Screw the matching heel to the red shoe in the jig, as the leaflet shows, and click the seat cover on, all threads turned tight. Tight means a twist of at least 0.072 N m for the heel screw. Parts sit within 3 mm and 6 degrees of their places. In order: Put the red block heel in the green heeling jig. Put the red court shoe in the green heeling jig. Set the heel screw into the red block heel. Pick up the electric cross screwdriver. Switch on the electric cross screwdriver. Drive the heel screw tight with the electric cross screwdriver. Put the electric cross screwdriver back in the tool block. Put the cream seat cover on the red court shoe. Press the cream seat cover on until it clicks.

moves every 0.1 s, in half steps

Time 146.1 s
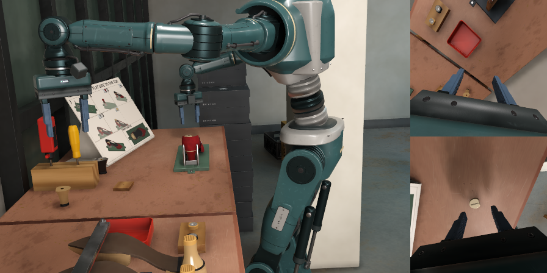C514 R476609748501600500594499535055e549536748 L422557505499600500412499453065e496510512

R488528501501502503500
R497514501
R499504502
hold
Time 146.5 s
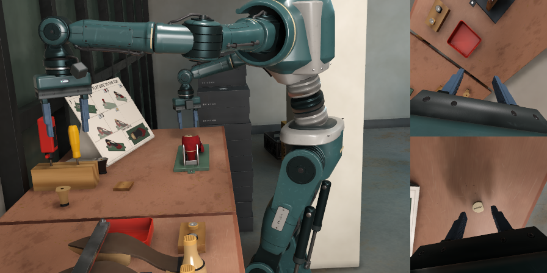C514 R475613748500600500594500534055e547538746 L422556505499600500412499453065e496510512

hold
hold
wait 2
R499508497500498500500
R498518495500494500496
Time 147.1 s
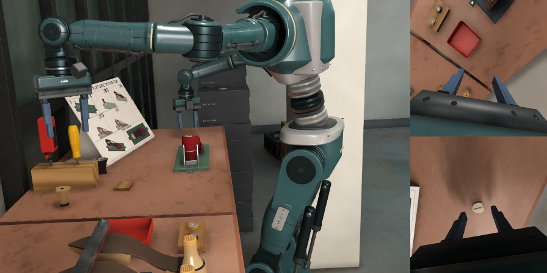C514 R475613748500600500594500535055e547538746 L422556505499600500412499453065e496510512

R496532494500494500500
R497540497500494500496
R499534497
R501524498
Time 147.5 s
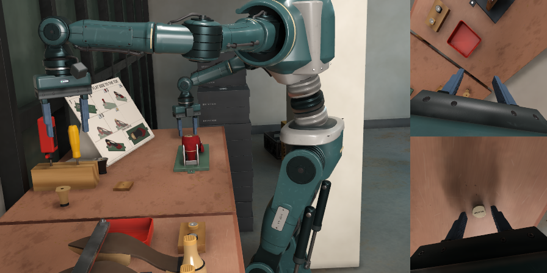C514 R474621747500600500592500539051e545541743 L422556506499600500412499453065e496510512

R500512500
R500504500500500500496
hold
R500500500500500500496
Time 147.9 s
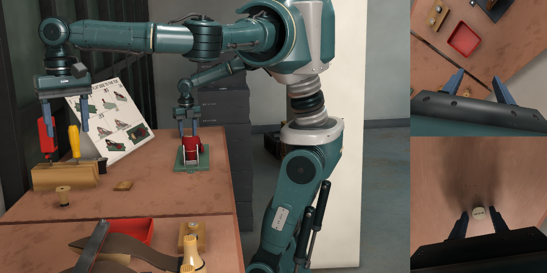C514 R474622747500600500592500539044e545542743 L422556505499600500412499453065e496510512

hold
R500500500500500500496
hold
R500500500500500500496
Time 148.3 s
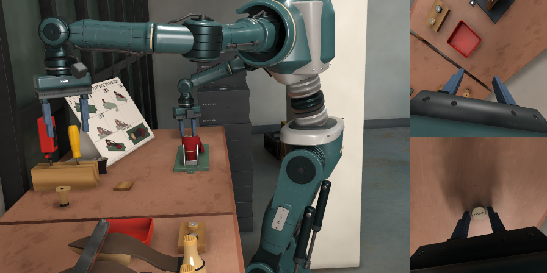C514 R474622747500600500592500539036e545542743 L422556505499600500412499453065e496510512

hold
R500500500500500500496
hold
R500500500500500500496
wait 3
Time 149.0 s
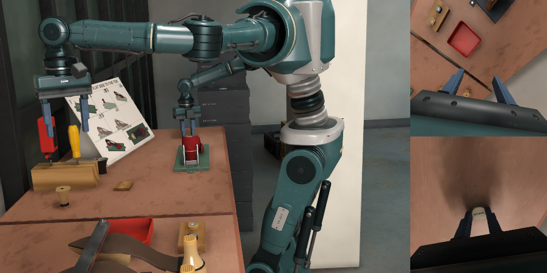C514 R474622747500600500592500539031e545542743 L422556505499600500412499453065e496510512

R500486500500500500496
R499474497
R500462491500498500505
R503458479499492502500e509476519
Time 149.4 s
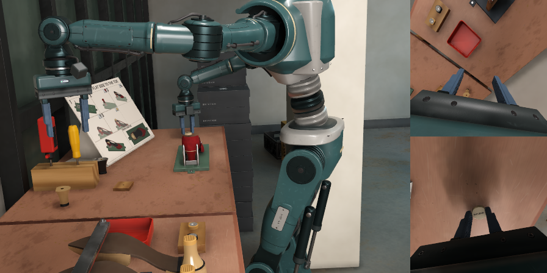C514 R474617746500600500592500539030e546540744 L422556505499600500412499453065e496510512

R504460456497484501500
R504466432497476503500
R505464406496468505500
R508460390496462505500
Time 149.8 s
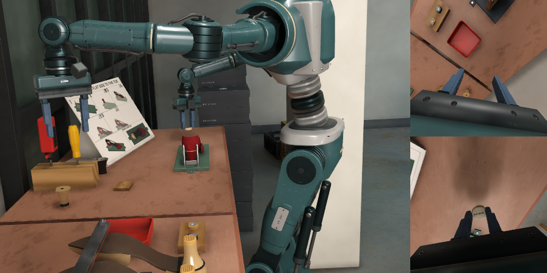C514 R475609732497600498584503555030e548537747 L422556505499600500412499453065e496510512

R509458379495458506500
R509460373493456506500
R509462373494456504500
R511464373494456504500e465494480
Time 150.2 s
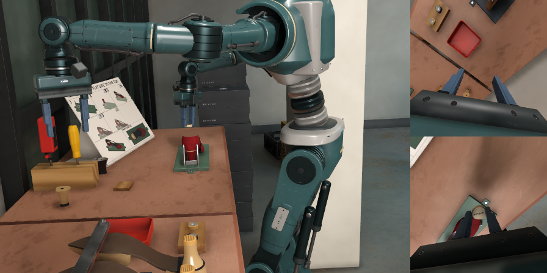C514 R477600705495600493562509578030e545536746 L422556506499600500412499453065e496510512

R511468373492456503500e459492475
R512470372492456503500e454500466
R513472370492456503500e451504458
R512474372492456503500
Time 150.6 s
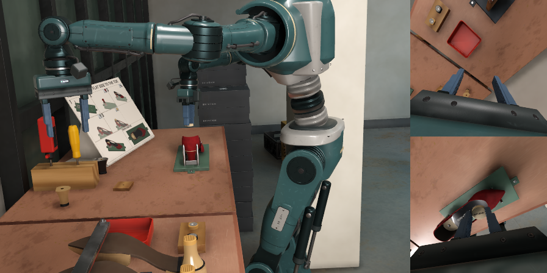C514 R480593678495599486532515593030e535536738 L422556506499600500412499453065e496510512

R512478380493458501500
R510484395493462501500
R507488416493472501500
R506494439496480500500
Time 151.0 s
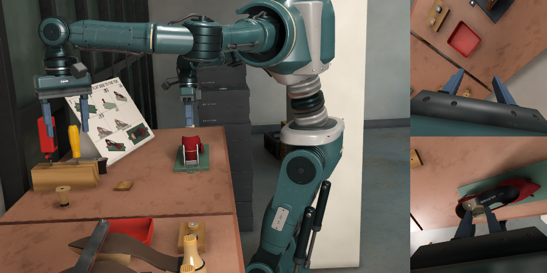C514 R482590655499598481506519598030e525536727 L422557505499600500412499453065e496510512

R504504467497488501500
R502512486498494499500
hold
hold
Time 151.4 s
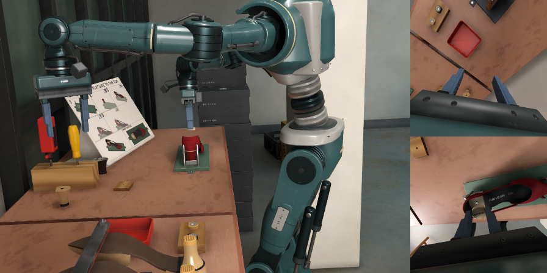C514 R482591650501598479500521598030e523538724 L422556506499600500412499453065e496510512

R500500500
hold
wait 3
R499510497499502502500
R501520494
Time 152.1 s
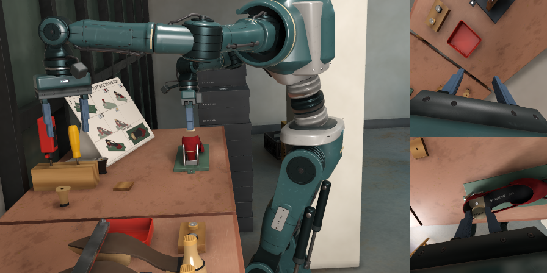C514 R482592650500598479500521598030e524538724 L422556505499600500412499453065e496510512

R501532492500502500500
R500538489
R500540489
R499536493
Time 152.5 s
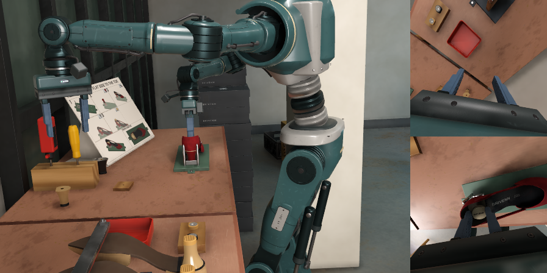C514 R482600648500598479501521598030e524542722 L422556505499600500412499453065e496510512

R500528496
R500518496
R502514496
R501512498
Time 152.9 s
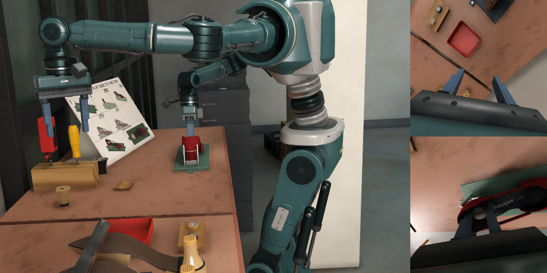C514 R482604647500598479501521598030e524544720 L422556505499600500412499453065e496510512

hold
hold
hold
R500502500502500501510
R500500500502500501505
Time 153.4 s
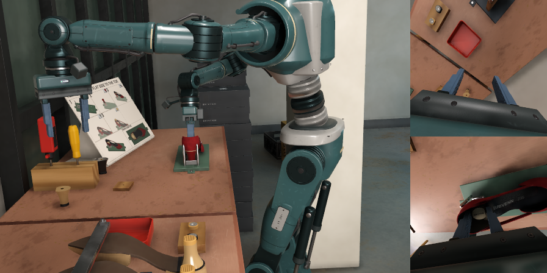C514 R482605647499598480501520598038e524544720 L422556506499600500412499453065e496510512

R500500500
hold
R499496502
R499492502
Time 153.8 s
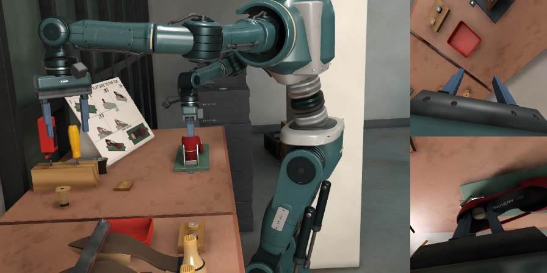C514 R482604647499598480501520598035e524544720 L422556505499600500412499453065e496510512

R499488502
R500488504500500500465
R500492511504500500500
R498496514512500499500
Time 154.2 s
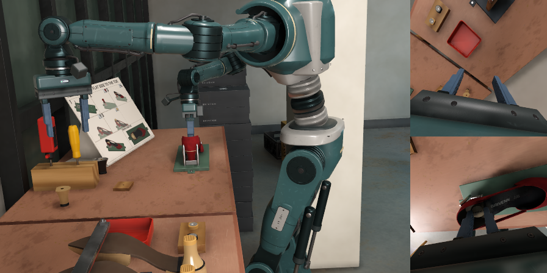C514 R482602649499598482501518598019e524543721 L422556506499600500412499453065e496510512

R498500519518500499500
R498502523522500501500
R501506522522500501500
R501510518518500499500
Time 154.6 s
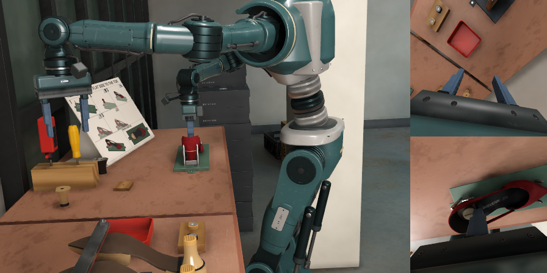C514 R482603653499600497501503600000e521540719 L422556506499600500412499453065e496510512

R500512511512500499500
R500514504
R501510498
R500506491
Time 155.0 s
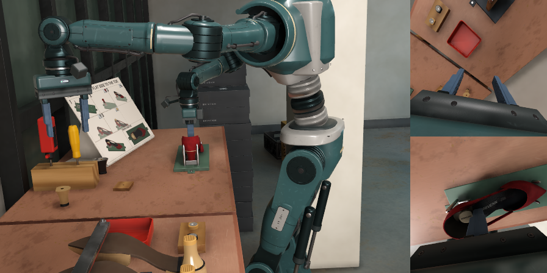C514 R482605654500600500501500600000e521540717 L422556506499600500412499453065e496510512

R499502488
R500500489
R500500491
R500500491
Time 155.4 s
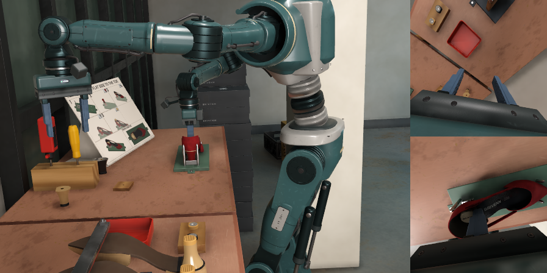C514 R482606651500600500501500600000e520541716 L422556506499600500412499453065e496510512

R501500494
R500500496
hold
R498498499
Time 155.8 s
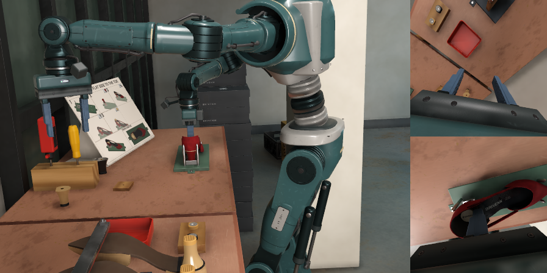C514 R482606651500600500501500600000e520541715 L422556506499600500412499453065e496510512

R499494502
R498490504
R500488500
R501490492
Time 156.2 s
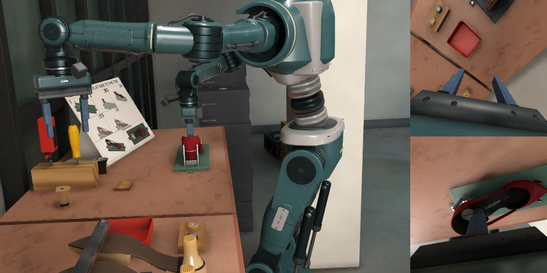C514 R482604651500600500501500600000e519540715 L422556505499600500412499453065e496510512

R500494480
R500498471
R501502474
R501504478
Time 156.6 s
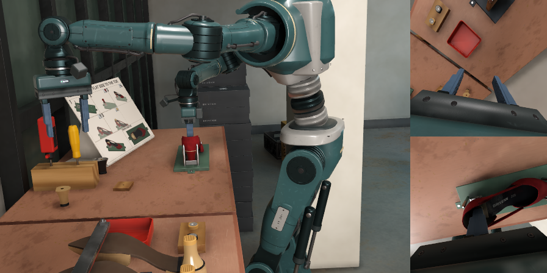C514 R482603646500600500501500600000e518540712 L422557505499600500412499453065e496510512

R500504489
R500504496
hold
hold
hold
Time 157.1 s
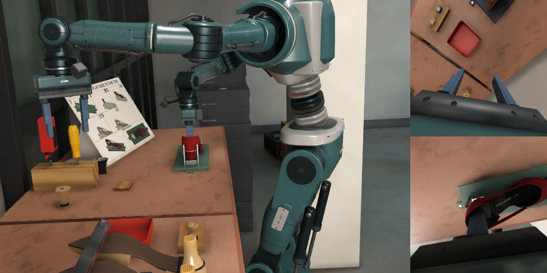C514 R482604644500600500501500600000e517541710 L422556505499600500412499453065e496510512

R500502500
R500508500
R500514500
R499520502
